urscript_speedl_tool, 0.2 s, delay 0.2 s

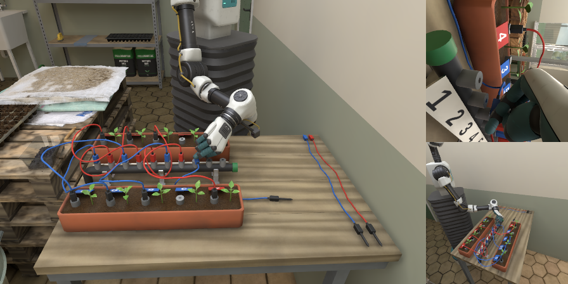R -43 503 705, -76 65 0, -3 -4 -100, 0, tips 6 59 112, 23 23 106, 7 47 62, -10 43 55, -22 42 51. Base. Camera 586, 1 53 85, 100 -1 0

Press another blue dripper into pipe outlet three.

speedl(in_tool([0.000, 0.000, 0.000, 0.00, 0.00, 0.00]), a=5)
rq_move(255)
set_thumb([-0.002, 0.006, -0.001])
set_index([-0.003, 0.006, 0.008])
set_middle([0.000, 0.000, 0.000])
set_ring([0.000, 0.000, 0.000])
set_little([0.000, 0.000, 0.000])
set_base([0.000, 0.000, 0.00])
